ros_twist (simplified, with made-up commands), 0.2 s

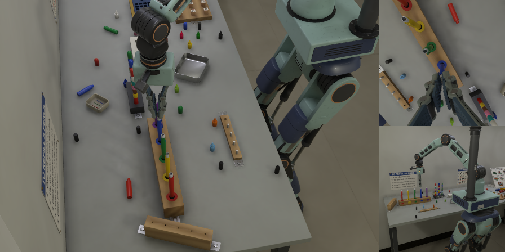R 568 255 967, -1 0 -100, 96 -30 0, 5. Base. Camera 696 1126 1921, -16 -63 -76, -97 24 0

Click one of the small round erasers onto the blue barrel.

twist: {linear: {x: -0.002, y: -0.003, z: -0.009}, angular: {x: 0.00, y: 0.00, z: 0.00}}
gripper: {position: 0.000}
cmd_vel: {linear: {x: 0.000, y: 0.000}, angular: {z: 0.00}}
